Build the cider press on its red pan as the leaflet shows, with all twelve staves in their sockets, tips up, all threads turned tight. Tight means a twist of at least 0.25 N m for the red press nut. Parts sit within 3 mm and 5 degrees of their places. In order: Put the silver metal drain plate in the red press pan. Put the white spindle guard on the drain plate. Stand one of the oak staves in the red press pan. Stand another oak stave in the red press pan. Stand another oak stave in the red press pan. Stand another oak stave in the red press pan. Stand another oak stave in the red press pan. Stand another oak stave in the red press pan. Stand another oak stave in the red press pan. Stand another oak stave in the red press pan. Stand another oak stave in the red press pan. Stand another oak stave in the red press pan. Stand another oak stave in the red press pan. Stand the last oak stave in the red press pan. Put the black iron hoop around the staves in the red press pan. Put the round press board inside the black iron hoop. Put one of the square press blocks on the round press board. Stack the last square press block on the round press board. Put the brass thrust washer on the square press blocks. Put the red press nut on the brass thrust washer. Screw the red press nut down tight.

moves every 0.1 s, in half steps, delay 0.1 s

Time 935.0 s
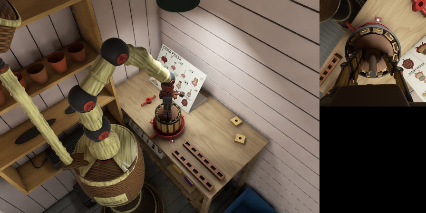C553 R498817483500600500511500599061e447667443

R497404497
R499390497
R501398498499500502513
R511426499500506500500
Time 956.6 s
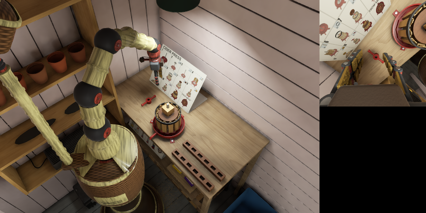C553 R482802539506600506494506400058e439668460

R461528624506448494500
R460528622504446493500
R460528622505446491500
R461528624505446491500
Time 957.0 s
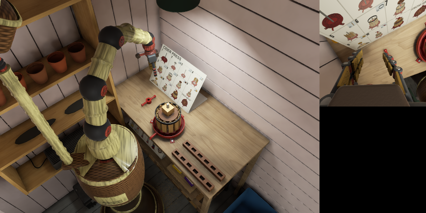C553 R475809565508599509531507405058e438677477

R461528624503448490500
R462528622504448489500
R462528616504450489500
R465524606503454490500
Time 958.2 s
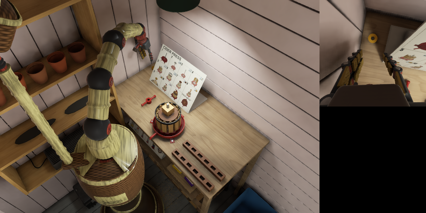C553 R463819608512598517581500441058e433703505

R499496497
R502502501
R507514504
R511534512
R517552520
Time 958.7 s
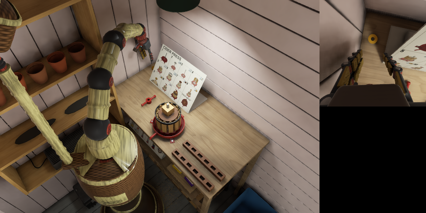C553 R464821609512598517581500441058e434704506

R519562525
R523566526
R524562524
R523562522
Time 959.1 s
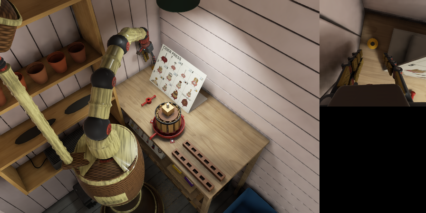C553 R468833614512598516581500441058e437716512

R521556521
R515548517
R511534512
R505518506
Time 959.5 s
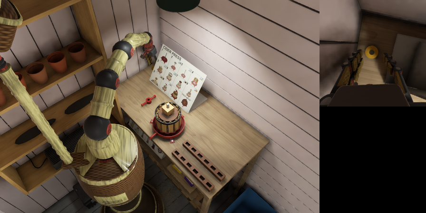C553 R473845619512598516581500441058e440729516

R501504503
hold
R499496497
hold
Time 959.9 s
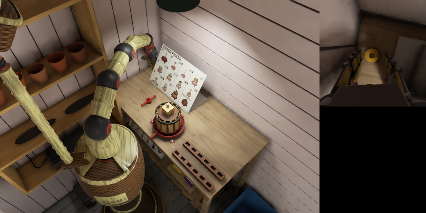C553 R473849620512598516581500441058e440733517

hold
R497506497
R496516499
R495524496
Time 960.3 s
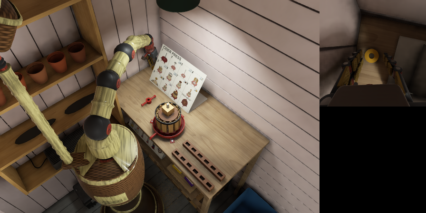C553 R473850620512598517581500441058e440733517

R496522499
R497512497
hold
hold
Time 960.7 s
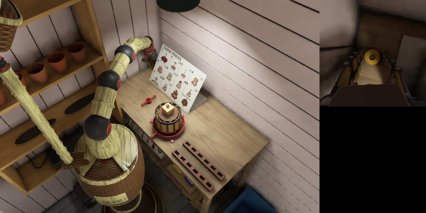C553 R473854621512598517581500441058e440737518

R497496495500500500460
R497496495500500500460
R499496497500500500460
hold
hold
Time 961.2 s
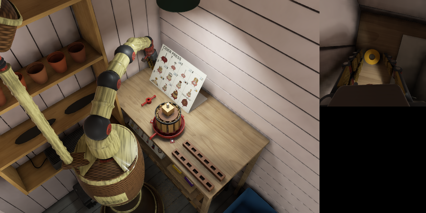C553 R473854620512598517581500441058e440737518

R497496495503500499460
R497496495501500498460
R497496495500500500490
R499496497500500500490
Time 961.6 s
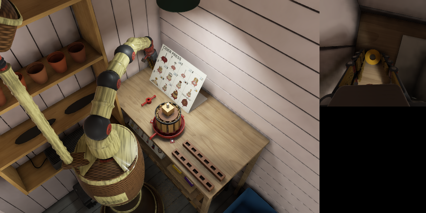C553 R473854620513598517581500441044e440736518

R499496497500500500490
hold
hold
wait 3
R499480496
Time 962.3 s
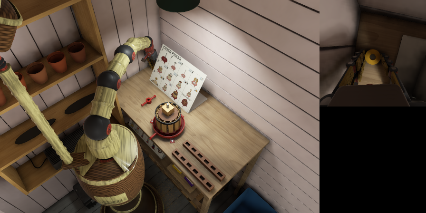C553 R473854620512598517581500441044e440737518

R498460493
R492432487
R484414478
R475402471
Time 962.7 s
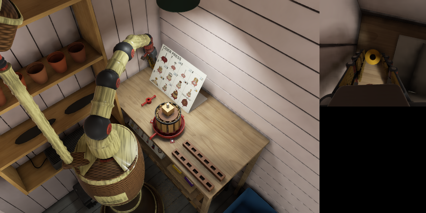C553 R472846619512598517581500441044e440731517

R469398465
R467398465
R470400461
R481406448497496501500
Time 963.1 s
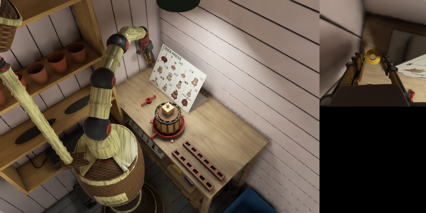C553 R466827613513598518581500442044e436712510

R492414431497492501500
R512432403497486501500
R527450381497482501500
R535464368497478501500
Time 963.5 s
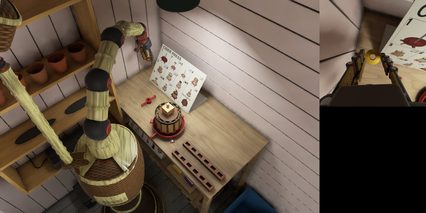C553 R466812597511598518585500447044e434694498

R539470370497476501500
R538472372496476501500
R538472372496478501500
R537470369496478501500
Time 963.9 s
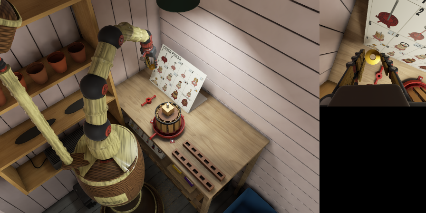C553 R473806571508598519593500462044e437679480

R537470369497478501500
R537470369498476499500
R539470370498476499500
R539470370498476499500
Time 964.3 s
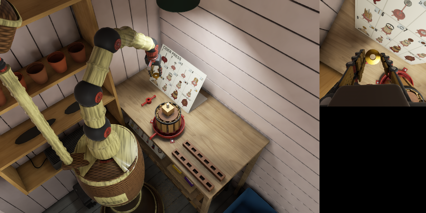C553 R480801545505598520597500477044e438669462

R539470370497478501500
R539472370497478501500
R539472370498478499500
R539470370498476499500
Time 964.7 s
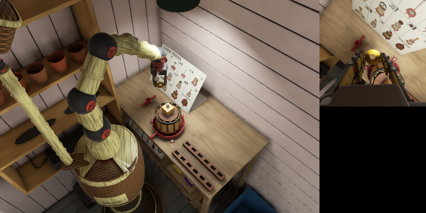C553 R488796519501598521600501493044e436662445

R536470371498476499500
R535472377500478500500
R533476389500480500500
R525488414498486499500
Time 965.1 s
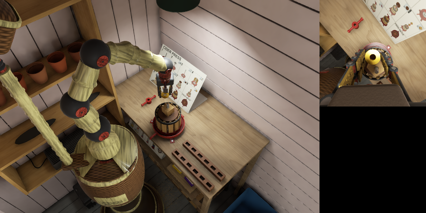C553 R495791494498598522600500509044e433659431

R516504442498490499500
R507512471
R504512489498498499500
hold
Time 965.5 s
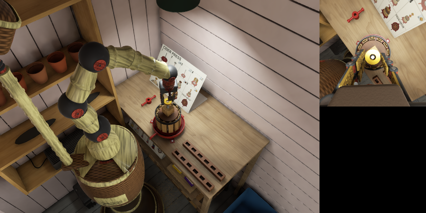C553 R498792484496598521599500515044e432658427

hold
hold
hold
hold
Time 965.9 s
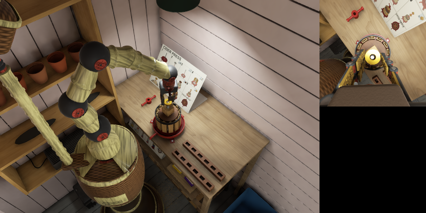C553 R498793484497598520599500515044e433658427

R498502493
R497506491
R495514490
R496518492
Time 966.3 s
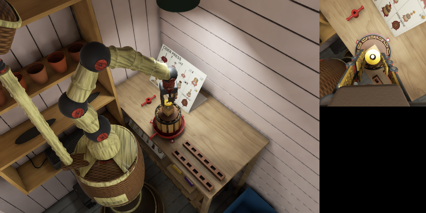C553 R498794483497598520599500515044e433659427

R497526495
R499530497
R499528497
R499522497501500498515
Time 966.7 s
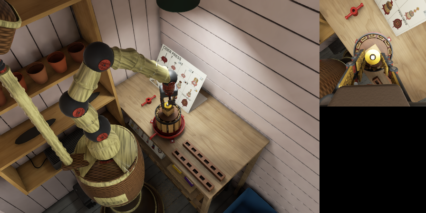C553 R498800483496598520599501515044e436660429

R497510497
hold
hold
hold
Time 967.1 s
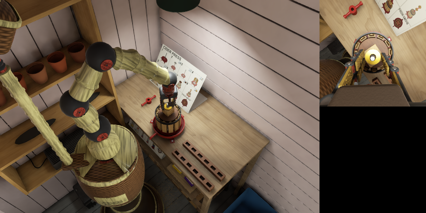C553 R498803483497598520599500515050e437661430

hold
R499498497
hold
hold
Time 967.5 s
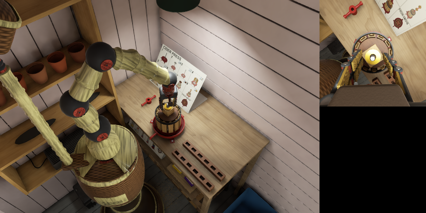C553 R498803483497598520599500515059e437661430

hold
R497478497
R499458497
R499428497
R496414499
